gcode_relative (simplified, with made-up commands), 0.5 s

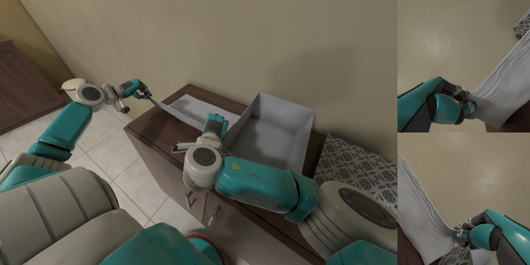R 338 163 121, 61 24 -75, 73 20 66, 0, tips 10 30 83, 15 35 84, 3 29 83, -8 28 80, -17 30 72. L 338 424 120, 63 -8 -77, -77 0 -64, 0, tips 12 -23 82, 15 -32 83, 3 -29 83, -8 -28 81, -18 -30 72. Head 36 49. Camera 113 49 379, 53 38 -75, 58 -81 0

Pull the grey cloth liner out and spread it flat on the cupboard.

T1 G91 G1 X-47.2 Y-0.2 Z-63.9 A-0.9 B8.4 C-4.0 S0.4
T2 G91 G1 X-48.0 Y-0.2 Z-62.6 A-2.0 B7.9 C-5.7 S0.0
